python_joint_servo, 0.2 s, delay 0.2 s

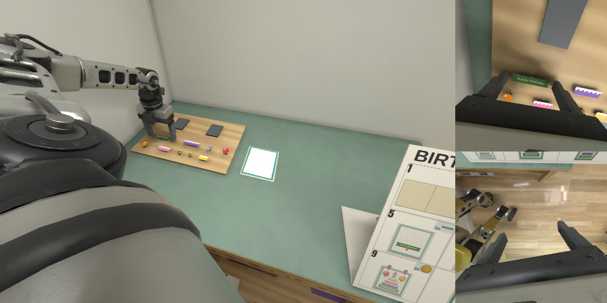R joints 130 71 -124 132 -78 85 11, 319 -270 1037, 0 0 -100, 71 -71 0, 100. L joints 59 96 -86 75 -80 65 8, 275 642 880, 0 0 -100, 52 -85 -1, 88. Torso joints 446. Base. Head 49 44. Camera 94 62 1324, 47 55 -69, 75 -66 0
right.servo_j([2.276, 1.245, -2.165, 2.298, -1.360, 1.491, 0.194])
right.gripper.move(0.100)
left.servo_j([1.029, 1.675, -1.501, 1.312, -1.391, 1.135, 0.148])
left.gripper.move(0.088)
torso.move(0.446)
base.move(0.000, 0.000, 0.000)
head.move(0.855, 0.763)

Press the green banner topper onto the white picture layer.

left.servo_j([1.028, 1.674, -1.503, 1.310, -1.387, 1.131, 0.142])
left.gripper.move(0.067)
head.move(0.853, 0.762)
